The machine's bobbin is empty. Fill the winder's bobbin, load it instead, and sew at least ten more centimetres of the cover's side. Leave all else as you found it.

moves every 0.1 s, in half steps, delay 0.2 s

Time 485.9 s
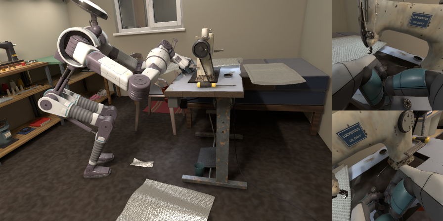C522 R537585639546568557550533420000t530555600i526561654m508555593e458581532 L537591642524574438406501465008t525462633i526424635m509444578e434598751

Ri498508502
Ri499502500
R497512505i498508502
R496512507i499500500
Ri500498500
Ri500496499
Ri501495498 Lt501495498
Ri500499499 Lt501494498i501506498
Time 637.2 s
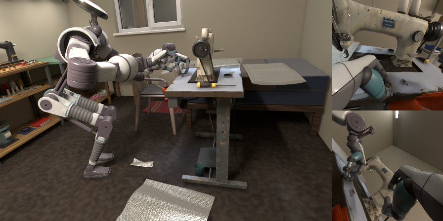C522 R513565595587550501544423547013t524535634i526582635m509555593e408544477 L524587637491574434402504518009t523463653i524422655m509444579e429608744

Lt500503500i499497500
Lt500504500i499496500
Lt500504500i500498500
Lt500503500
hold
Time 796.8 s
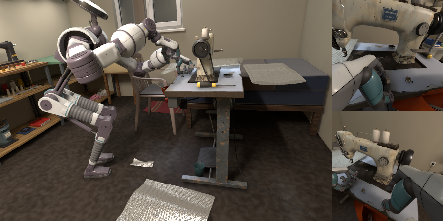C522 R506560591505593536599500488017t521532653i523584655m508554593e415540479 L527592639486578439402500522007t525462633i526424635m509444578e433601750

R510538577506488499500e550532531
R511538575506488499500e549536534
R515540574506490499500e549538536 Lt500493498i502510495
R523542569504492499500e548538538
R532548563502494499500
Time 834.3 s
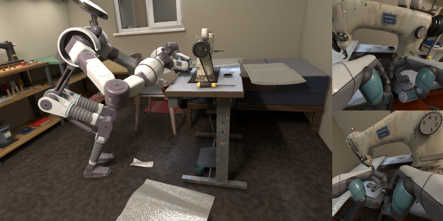C522 R525587636513564576598500482012t524536633i526582636m508554593e434578503 L527589639486578438402500522008t524462633i527424635m509444578e433600750

Ri500498499
hold
hold
R498500500
Ri500497499
hold
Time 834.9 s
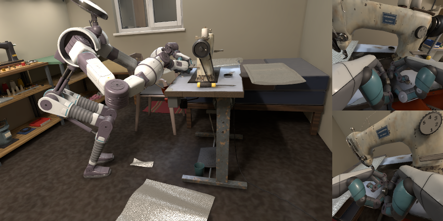C522 R525587636513564576598500482012t524536633i526582635m508554593e434578503 L527589639486578438402500522008t524462633i527424635m509444578e433600750

hold
R498500500
hold
hold
hold
R498500500i500496499
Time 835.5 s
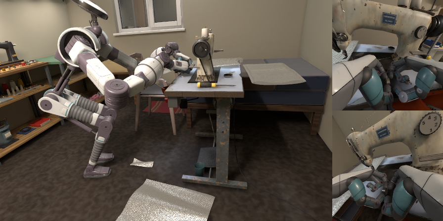C522 R525587636513564576598501482012t524536633i526582635m508554593e433578502 L526589639486578438402500522008t524462633i527424635m509444578e433600750

hold
hold
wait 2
R500502500
R502502499
Re500494498
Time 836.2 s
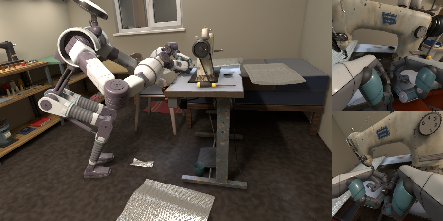C522 R525587636513564576598501482012t524536633i526581636m508554593e433578502 L526589639486578438403500522008t524462633i527424635m509444578e433600750

hold
hold
hold
hold
R500500500
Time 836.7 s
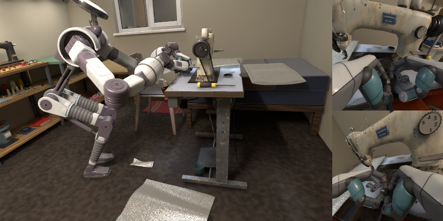C522 R525588636513564576598501482011t524536633i526580635m508554593e433577502 L527589639486578438402500522008t524462633i527424635m509444578e433600750

hold
hold
hold
R498500500i500498498
hold
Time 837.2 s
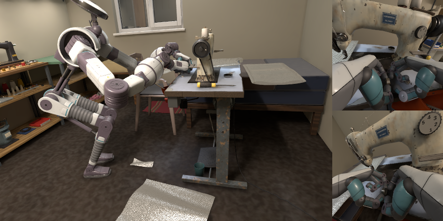C522 R525588636513564576598500482011t524536633i526580635m508554593e433577502 L527589639486578438402500522008t524462633i527424635m509444578e433600750

Ri500499499
hold
hold
hold
R498500501
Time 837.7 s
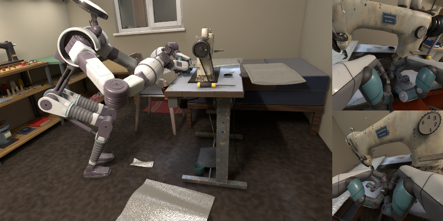C522 R525588636513564576598501482011t524536633i526581635m508554593e433577502 L527589639486578438402500522008t524462633i527424635m509444578e433600750

hold
hold
Ri500498500
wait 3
R498500501
hold
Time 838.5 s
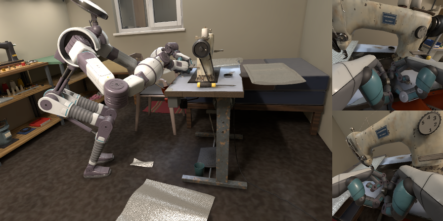C522 R525588636513564576598500482012t524536633i526581635m508554593e433577502 L527589639486578438402500522008t524462633i527424635m509444578e433600750

hold
hold
hold
R498500500
hold
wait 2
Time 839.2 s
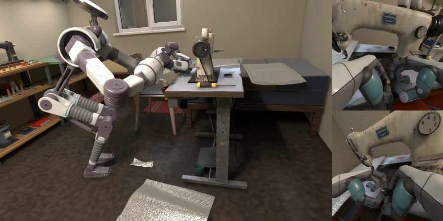C522 R525588636513564576598500482012t524536633i526581636m508554593e433577502 L527589639486578438402500522008t524462633i527424635m509444578e433600750

Ri500497499
R498500500
hold
hold
R498502500
hold
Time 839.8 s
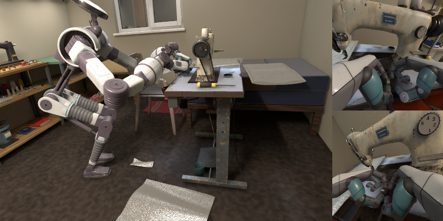C522 R525587635513564576598500482012t524536633i526581636m508554593e433577502 L527589639486578438402500522008t524462633i527424635m509444578e433600750

Ri501496498
Ri500499499
Ri500502500
R499500498
Ri500502501
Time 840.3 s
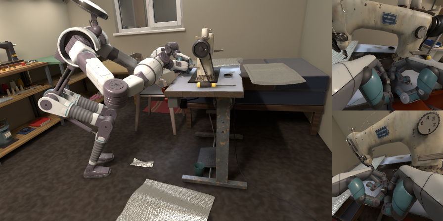C522 R524588635513564576598500482011t524536633i526579634m508554593e433577502 L527589639486578438402500522008t524462633i527424635m509444578e433600750

hold
hold
R504500501
R506500499
R509500498
R507500498
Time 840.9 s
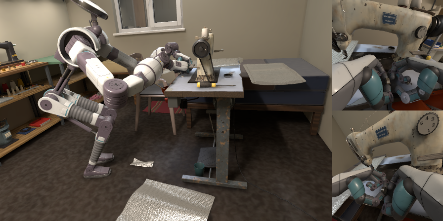C522 R525588635513564576598500482012t524536633i526581635m508554593e433577502 L527589639486578438402500522008t524462633i527424635m509444578e433600750

hold
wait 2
R502500500
R501500502
R501500504
R501500504
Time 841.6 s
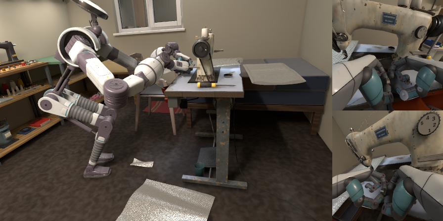C522 R526588635513564576598500482012t524536633i526581635m508554593e433577502 L527589639486578438402500522008t524462633i527424635m509444578e433600750

hold
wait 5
R500500502
R498500501
hold
hold
